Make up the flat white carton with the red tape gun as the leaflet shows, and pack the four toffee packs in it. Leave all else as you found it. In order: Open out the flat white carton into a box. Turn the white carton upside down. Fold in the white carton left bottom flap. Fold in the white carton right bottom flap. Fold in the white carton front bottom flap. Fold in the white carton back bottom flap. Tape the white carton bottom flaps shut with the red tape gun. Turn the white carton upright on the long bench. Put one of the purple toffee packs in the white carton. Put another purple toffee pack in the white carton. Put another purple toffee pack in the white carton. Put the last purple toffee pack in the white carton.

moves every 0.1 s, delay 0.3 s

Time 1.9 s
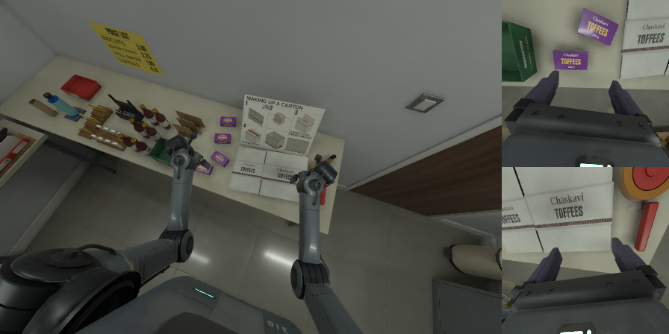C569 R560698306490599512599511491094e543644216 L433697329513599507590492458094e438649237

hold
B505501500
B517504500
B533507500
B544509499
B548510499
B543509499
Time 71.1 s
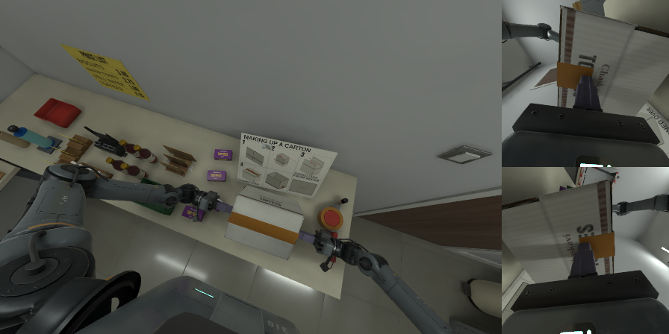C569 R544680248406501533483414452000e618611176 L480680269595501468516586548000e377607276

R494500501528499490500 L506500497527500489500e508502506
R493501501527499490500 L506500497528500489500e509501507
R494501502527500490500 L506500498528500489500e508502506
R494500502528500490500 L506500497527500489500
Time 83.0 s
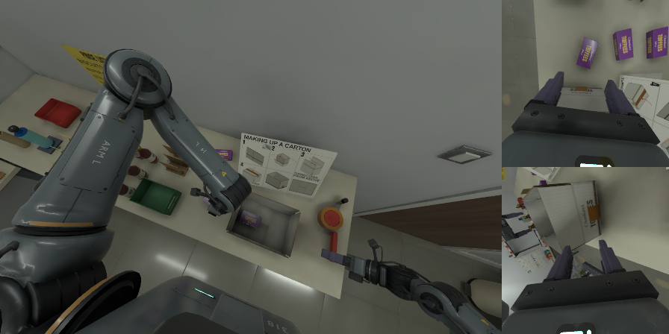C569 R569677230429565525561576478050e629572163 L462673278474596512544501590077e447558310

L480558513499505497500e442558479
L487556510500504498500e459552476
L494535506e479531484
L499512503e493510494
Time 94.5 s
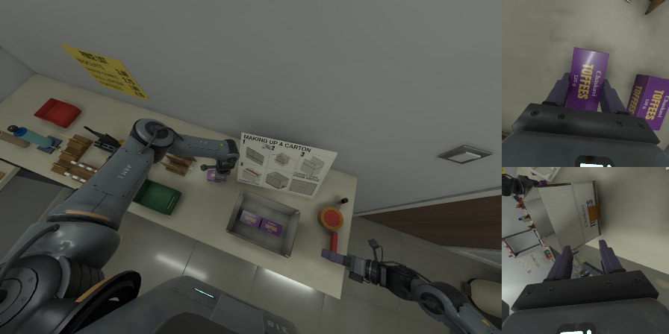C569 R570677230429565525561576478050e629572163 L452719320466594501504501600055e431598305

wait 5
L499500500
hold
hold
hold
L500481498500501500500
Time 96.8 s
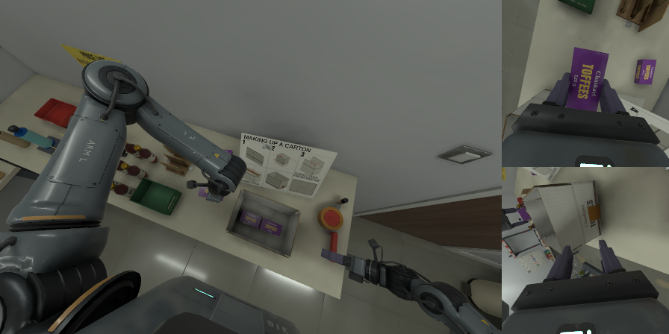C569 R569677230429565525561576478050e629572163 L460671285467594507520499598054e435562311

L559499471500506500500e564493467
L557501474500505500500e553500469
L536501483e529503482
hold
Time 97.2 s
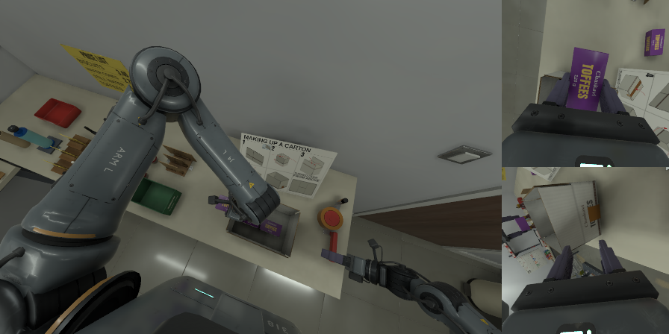C569 R570677230429565525561576478050e629572163 L483665270467594510530500595054e466552303

L499500501
L499500501500501500500
hold
hold
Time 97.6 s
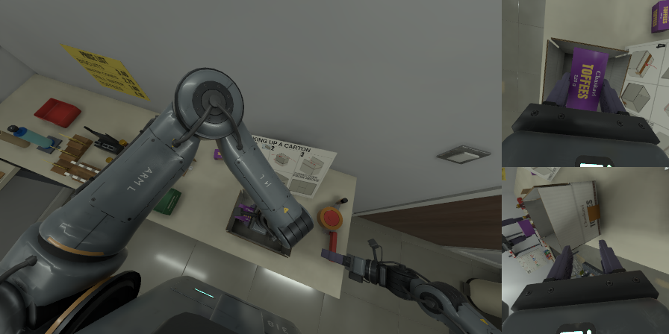C569 R570677230429565525561576478050e629572164 L499666263468594512534500594054e481553294

hold
hold
L500522500
L501545500
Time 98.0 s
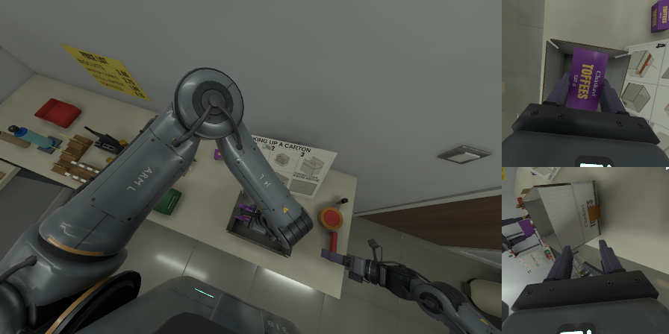C569 R569677230429565525561576478050e629572164 L498666263468594512535500594054e481553294

L501553499e505550498
L500552500e496555501
L499551501e494554498
L500548500e492551495
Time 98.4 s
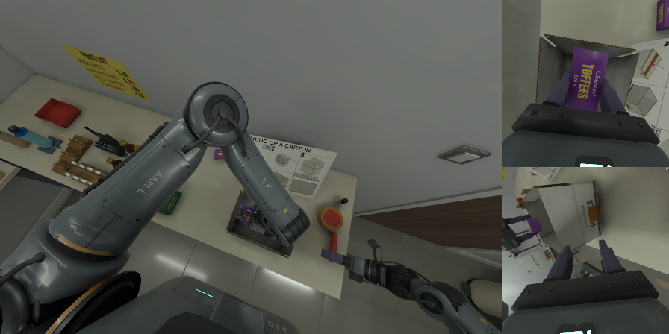C569 R569677230429565525561576478050e629572164 L498676263468594512535500594054e483561293

L501539500e491542495
L500530500e490534495
L500521500e493523496
L500513500500500500520e497511497
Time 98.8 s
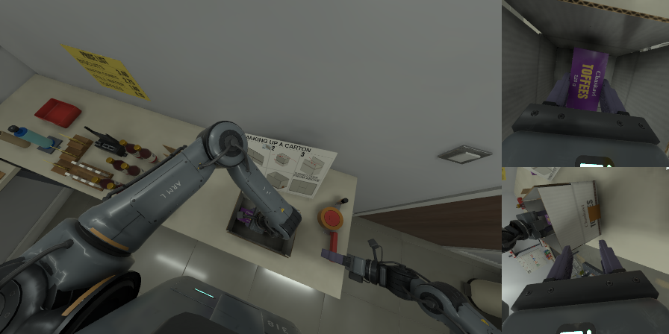C569 R569677230429565525561576478050e629572164 L499698263468594512535500594054e481584292

L500506500e500504498
L500502500
hold
hold
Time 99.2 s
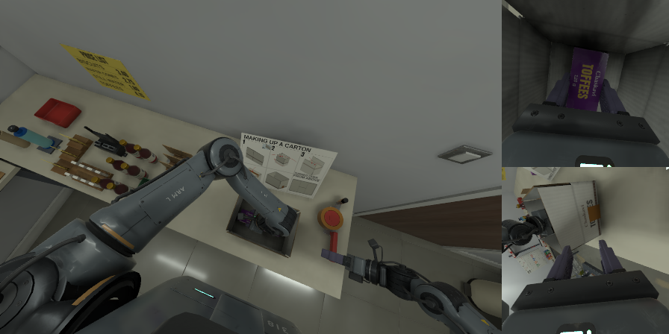C569 R569677230429565525561576478050e629572163 L498708263468594512535501594054e479595290

hold
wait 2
L500472500
L500445501500500499503e498461517
L498436503e502445516
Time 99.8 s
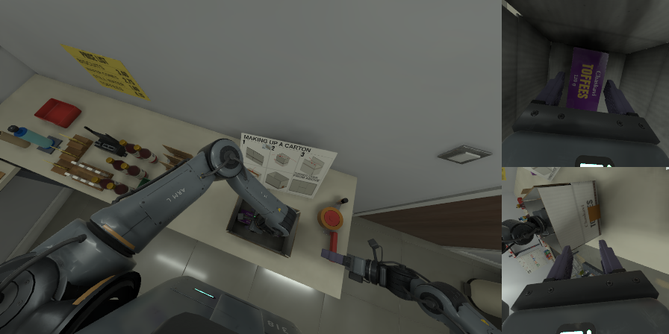C569 R570677230429565525561576478050e629572163 L498709263468594512535500594074e479595290

L493438503e502438512
L485445506500499501500e493443512
L475454511500498501503e484447512
L463466517499497500500e469455517
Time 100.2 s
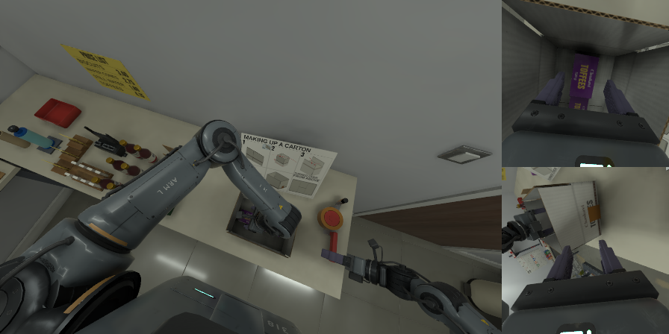C569 R570677230429565525561576478050e629572163 L498690263469594512535500594074e478581295

L456478523499496499500
L451492528499495498500
L450502532499494498500e435497521
L453510536499494498500e433504516
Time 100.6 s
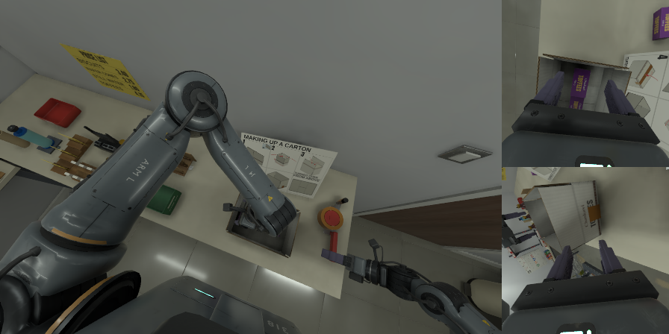C569 R570677230429565525561576478050e629572163 L488670268469594511533500594077e471558301

L456515539500494498500e431510511
L461519542500494498500e434516505
L465522546500494498500e437523499
L473523549500495498500e446526496
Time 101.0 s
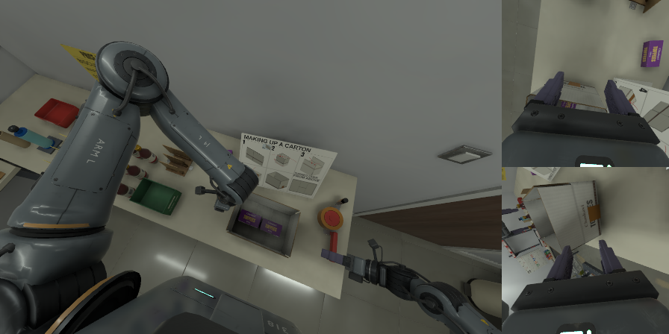C569 R569677230429565525561576478050e629572163 L466670282471595507525500597077e443555310

Re500498501 L481523551500495498500e460526494
L492522554500496498500e483521496
L500522556500496499500e497524498
L507521558500496499500
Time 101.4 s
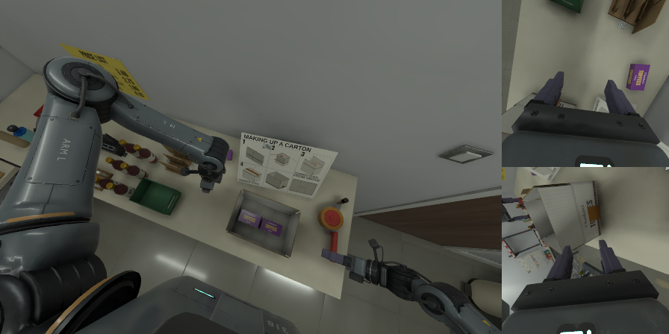C569 R569677230429565525561576478050e629572163 L451679302474596504516500599077e415563310

L510522558500497498500
L513524557501498498500e529524501
L511527552501498499500e535530499
L510532540500498499500
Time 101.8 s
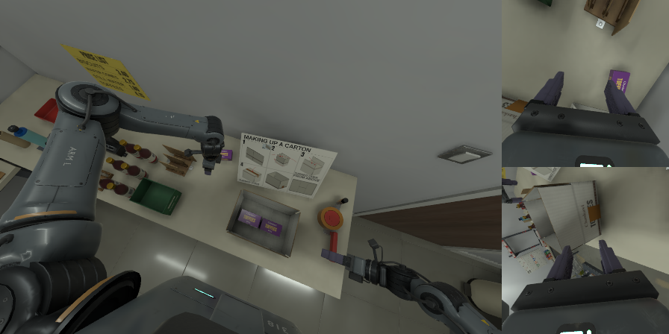C569 R569677230429565525561576478050e629572163 L448689326475597501509501600077e413574309

L509535531501498499500
L506525518501499499500
L504510506
hold
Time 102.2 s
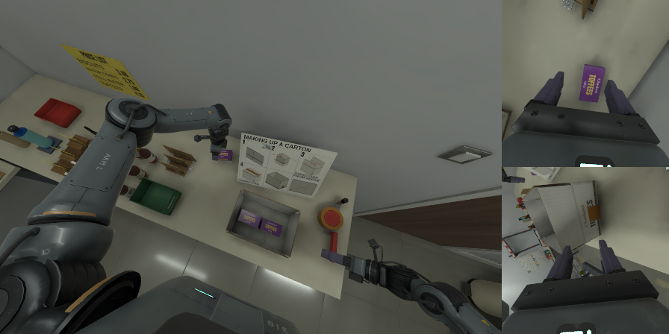C569 R569677230429565525561576478050e629572163 L452701348477597500506501600077e428586309

hold
hold
hold
L501500500
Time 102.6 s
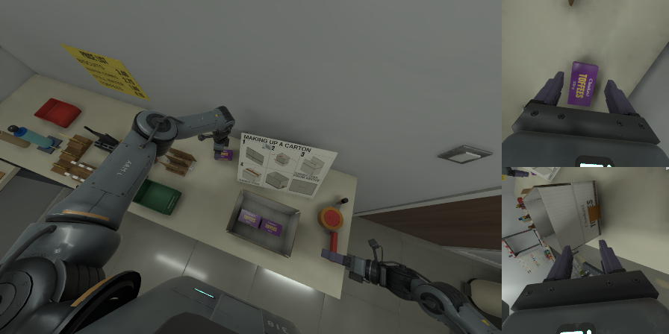C569 R569677230429565525561576478050e629572163 L453707353478597501505500600077e435592307

L501500499
L501500499
hold
hold
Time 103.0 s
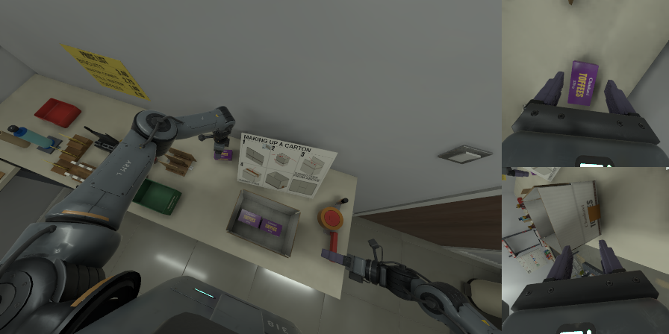C569 R570677230429565525561576478050e629572163 L453707353478597501505500600077e435592307

L500514499
L499528498500500500495
L499530496
L500523499500501500475
L499513501
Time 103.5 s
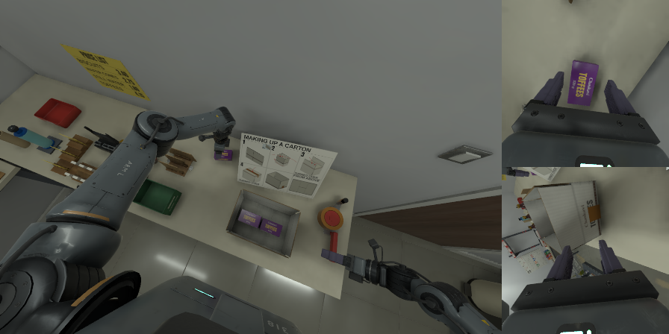C569 R569677230429565525561576478050e629572163 L453709353478597501505500600077e437594306

hold
hold
hold
hold
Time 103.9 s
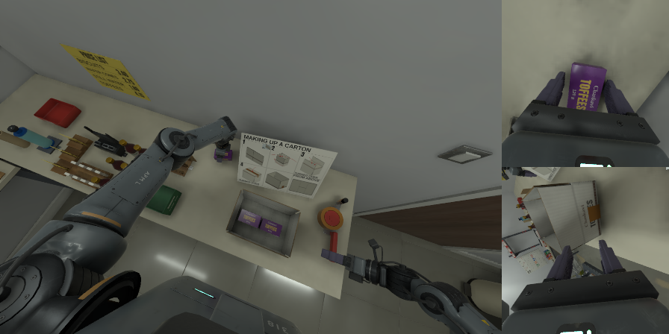C569 R570677230429565525561576478050e629572163 L453720352478597501506501600066e444603301

L501500500500500500497
hold
hold
L499482497
L498465493
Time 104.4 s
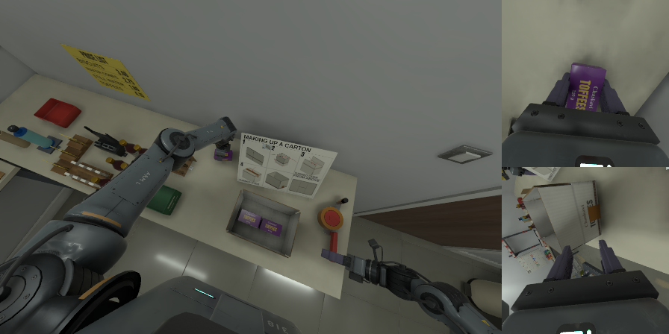C569 R569677230429565525561576478050e629572163 L453720352478597501506500600054e444603301

L496456487
L496457473500501500500
L494461460500502500500
L492465453500503500500
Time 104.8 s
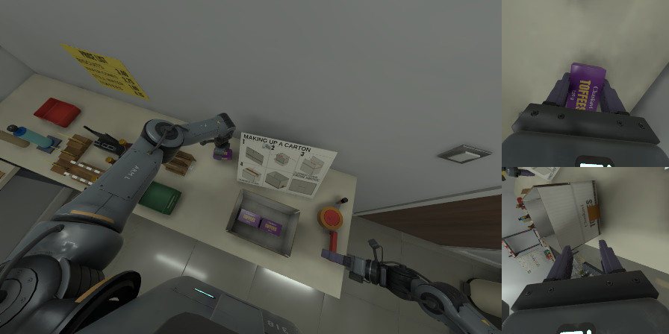C569 R570677230429565525561576478050e629572163 L453712351478597501506500600054e435596305

L491468448499503500500e461477497
L491469445499503500500e468479496
L494470445499503500500e474484495
L497471445499503500500e483487496
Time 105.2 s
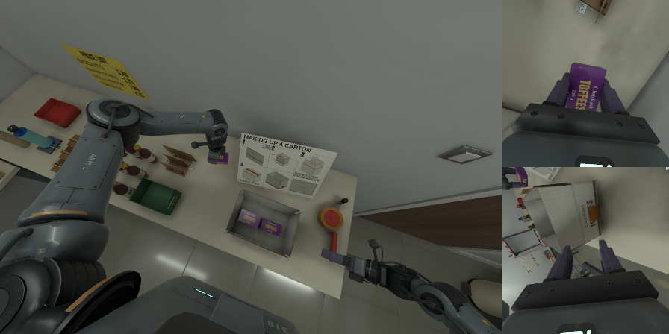C569 R569677230429565525561576478050e629572163 L451695335478597503509499600054e414582308

L506472447499504500500e501477503
L515474449499504500500e519476508
L525475452499505501500e538476512
Re500499499 L532477453499505501500e554476512
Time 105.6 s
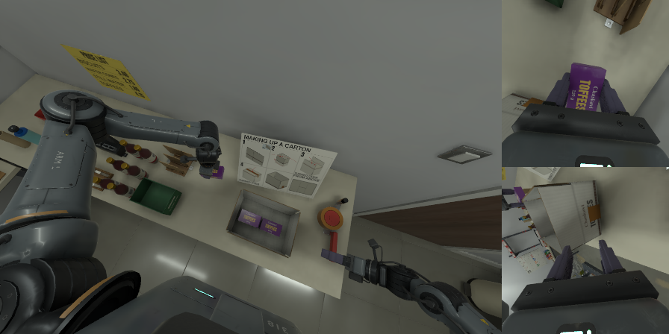C569 R569677230429565525561576478050e629572164 L448682311478598504514499599054e403575306

L538480456499505501500e564479508
L542483458499505500500e571478502
L547488462499505500500e573482496
L552492467500504500500e575485488
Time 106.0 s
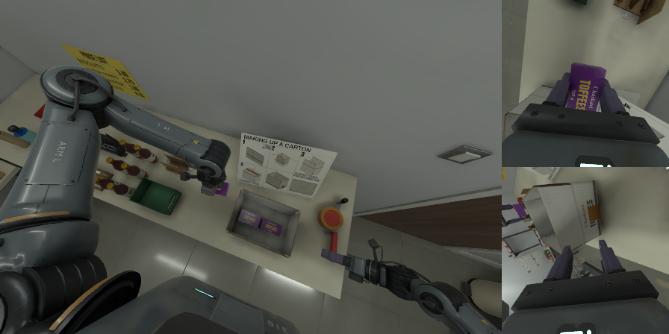C569 R569677230429565525561576478050e629572163 L459671290478598505521499598054e417564310

L555498470500503500500e571493482
L557500472499503500500e561503479
L558501474499503500500e558498474
L557501474500503500500e557495468
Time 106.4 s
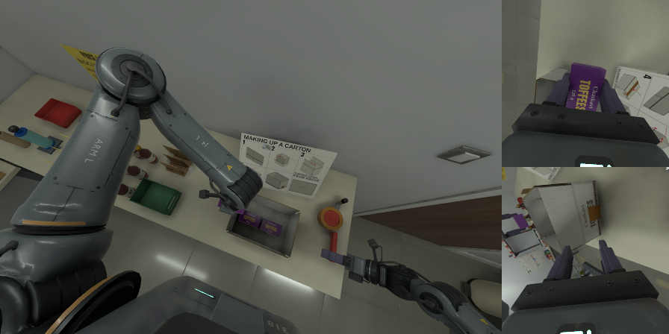C569 R569677230429565525561576478050e629572164 L479665274478597507528500596054e450556309

L558501474500503499500e551499466
L554502475500503499500
L533500485
L511499495
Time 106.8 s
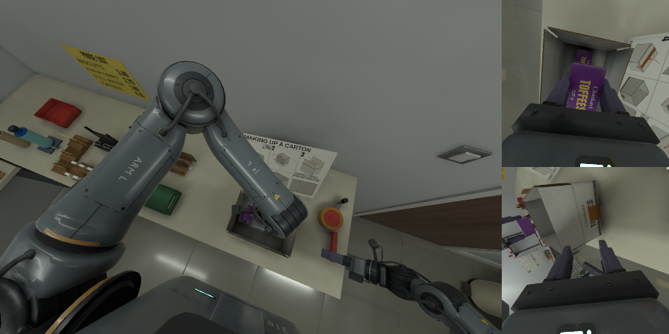C569 R569677230429565525561576478050e629572163 L505665262478597507532500595054e477555297

hold
hold
L500500500
hold
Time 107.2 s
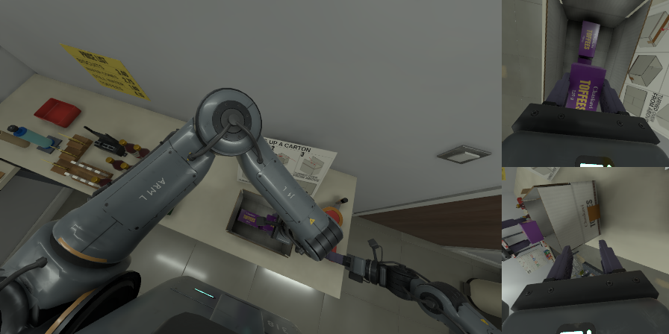C569 R570677230429565525561576478050e629572164 L520666255479597508535500594054e489557289

L499500501
L499500501
hold
L500500500
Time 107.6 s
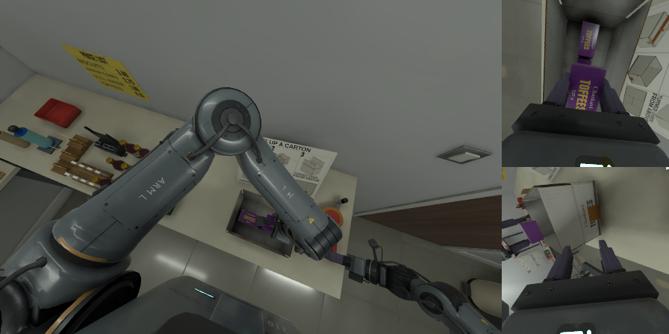C569 R570677230429565525561576478050e629572164 L520666255479597508535500594054e488557289

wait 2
L500522500
L500545500e506537497
L500553499e500555499
L500552500e494557499
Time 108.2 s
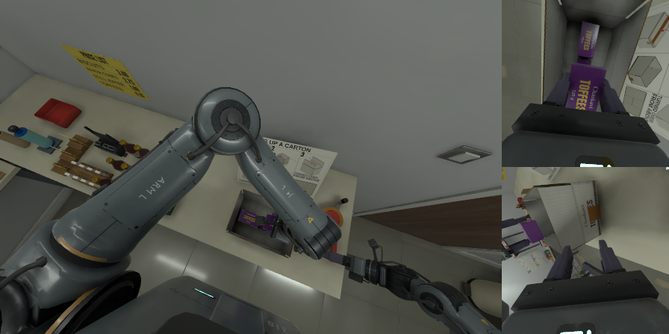C569 R570677230429565525561576478050e629572164 L519666255479597508535500594054e488557289

L500551501e492556495
L500548500e491552492
L499541500e493540491
L500531500e495528492
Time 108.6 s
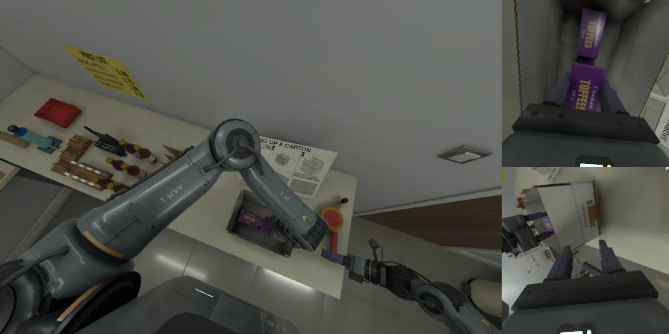C569 R570677230429565525561576478050e629572163 L520687255479597508535500594054e489577288

L501521500e495520494
L500513500500500500520e495514496
L500506500
hold
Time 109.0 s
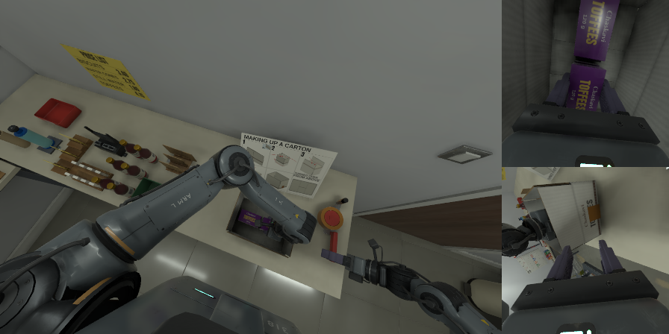C569 R569677230429565525561576478050e629572163 L519706255479597508535500594054e486595284

L501500500
hold
hold
hold
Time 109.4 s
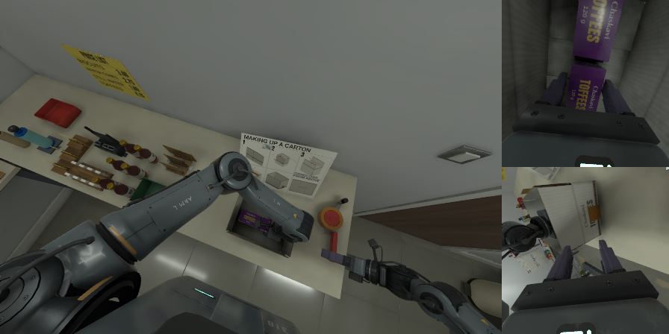C569 R570677230429565525561576478050e629572163 L519710255479597508535500594074e485600282

hold
L500474500500500500503
L500448500
L498439503e500456520
L494441503e504442517
L487445505500502500500e502438514
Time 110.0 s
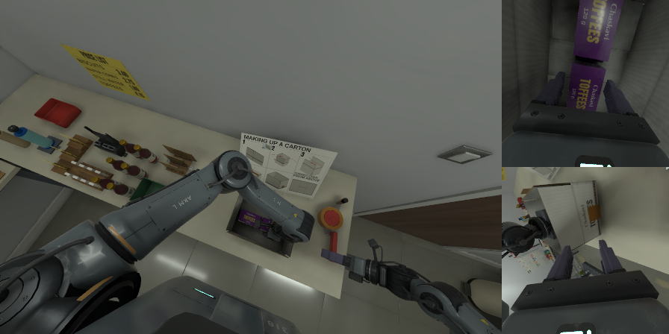C569 R569677229429565525561576478050e629572164 L519705255479597508535500594074e484597284

L479453509500504501500e493444514
L469466516501508501500e486449514
L461477521502512501500e480460514
L453488525503516501500e473473517
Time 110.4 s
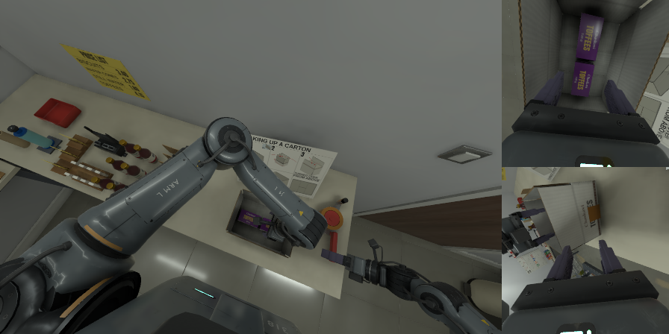C569 R570677230429565525561576478050e629572163 L517679256480598509536499593077e484575292

L449497528503519501500e469484517
L448502530504520501500e467488517
L448503530504520501500e460495519
L447503530504521501500e454498519
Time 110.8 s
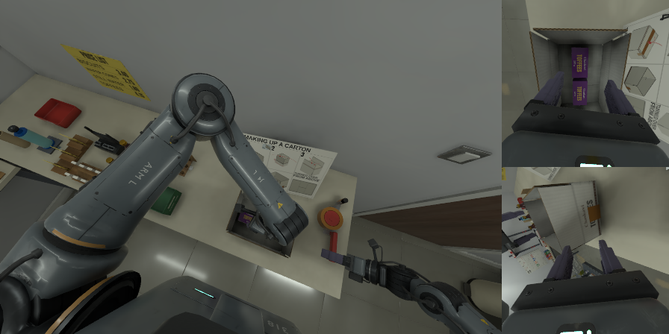C569 R570677230429565525561576478050e629572164 L500669265481597515552497585077e476557299

L447504530504521501500e448499517
L448503530504521501500e433505516
L451503527504520501500e425506512
L469502516503512501500
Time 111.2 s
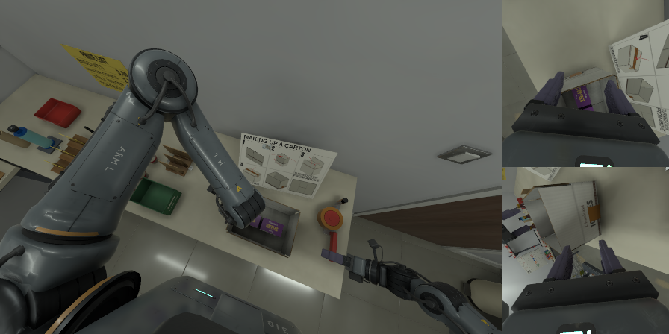C569 R570677230429565525561576478050e629572163 L477670278487596526576493565077e458554306

hold
L502500500500501500500
hold
hold
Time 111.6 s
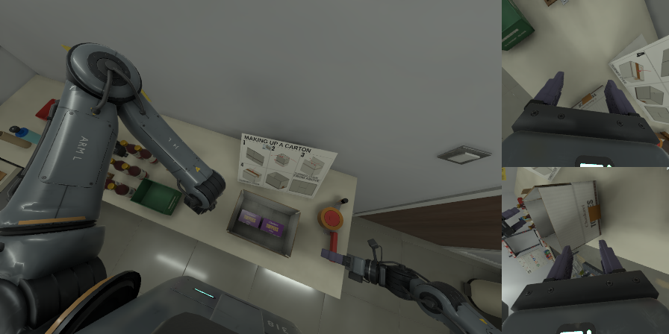C569 R569678230428565525561576478050e630572164 L457672288493594533590491542077e431556311

hold
hold
hold
hold
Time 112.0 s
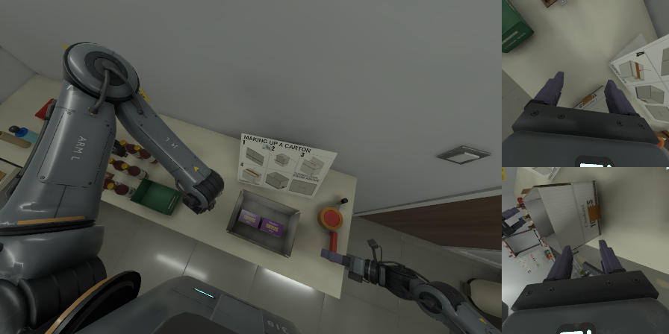C569 R569678230429565525561576478050e629572164 L458671288494594533591491542077e431556311

hold
hold
hold
hold
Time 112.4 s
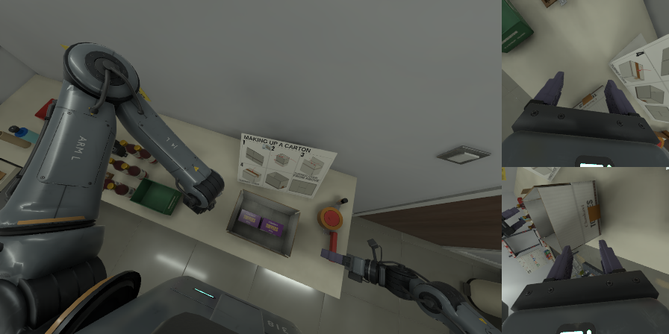C569 R570678230429565525561576478050e629572164 L458671288494594533591491542077e431556311

hold
hold
hold
hold
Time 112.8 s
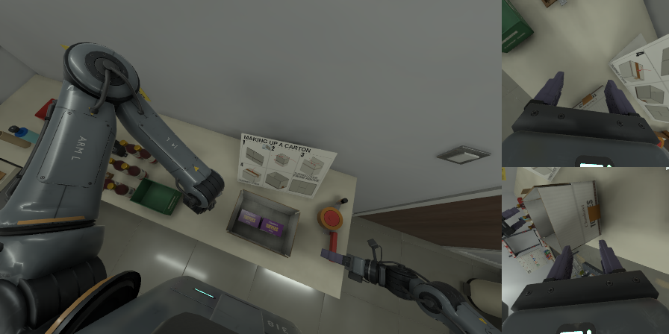C569 R570678230429565525561576478050e629572164 L458671288493594533591491542077e431556311

done
